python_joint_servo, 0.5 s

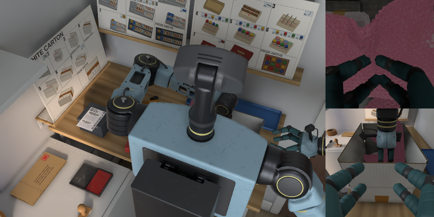R joints -21 46 19 123 119 -86 17, 322 -193 1080, -3 94 -34, 100 3 0, 43, tips 19 -30 131, 19 30 131, -19 30 131, -19 -30 131. L joints 79 20 -99 112 75 -83 5, 339 -1 955, 1 0 -100, -1 100 0, 3, tips 19 0 126, 19 -19 129, -19 -5 131, -19 4 131. Torso joints 789. Base. Camera -452 -136 1993, 61 29 -74, 42 -91 -1
right.servo_j([-0.360, 0.802, 0.332, 2.147, 2.074, -1.500, 0.305])
right.gripper.move(0.043)
right.move_thumb(0.019, -0.030, 0.131)
right.move_index(0.019, 0.030, 0.131)
right.move_middle(-0.019, 0.030, 0.131)
right.move_ring(-0.019, -0.030, 0.131)
left.servo_j([1.375, 0.342, -1.722, 1.962, 1.306, -1.447, 0.089])
left.gripper.move(0.003)
left.move_thumb(0.019, 0.000, 0.126)
left.move_index(0.019, -0.019, 0.129)
left.move_middle(-0.019, -0.005, 0.131)
left.move_ring(-0.019, 0.004, 0.131)
torso.move(0.789)
base.move(0.000, 0.000, 0.000)

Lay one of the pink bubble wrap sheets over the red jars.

left.servo_j([1.375, 0.341, -1.722, 1.961, 1.307, -1.448, 0.089])
left.gripper.move(0.083)
left.move_thumb(0.019, 0.050, 0.130)
left.move_index(0.019, -0.050, 0.131)
left.move_middle(-0.019, -0.048, 0.131)
left.move_ring(-0.019, 0.048, 0.131)
